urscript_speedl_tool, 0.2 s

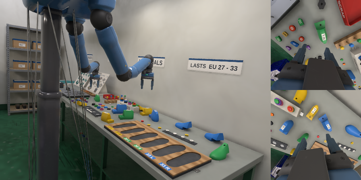R 109 186 1421, 5 100 7, 97 -3 -23, 69. L -403 276 1864, 0 100 0, 99 0 -14, 64. Base. Camera 436, 1 15 99, 100 -9 0

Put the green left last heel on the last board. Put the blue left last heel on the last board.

speedl(in_tool([0.024, -0.143, 0.052, 0.10, -0.16, -1.41]), a=5) # right
rq_move(68) # right
speedl(in_tool([0.058, 0.078, -0.050, -0.03, 0.02, -1.36]), a=5) # left
rq_move(81) # left
set_base([0.000, 0.000, 0.00])
